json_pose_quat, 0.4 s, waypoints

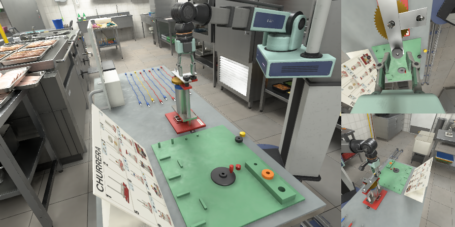R 508 418 284, 0 0 -100, -92 -38 0, 40. Base. Camera 372 1265 568, 22 -84 -49, -97 -20 -9
{"arm": {"position": [0.508, 0.418, 0.284], "rotation": [0.000, 0.832, -0.555, -0.002], "gripper": 0.040}, "base": [0.000, 0.000, 0.000]}

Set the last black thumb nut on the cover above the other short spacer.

{"arm": {"position": [0.455, 0.442, 0.282], "rotation": [0.000, 0.913, -0.407, -0.001], "gripper": 0.048}}
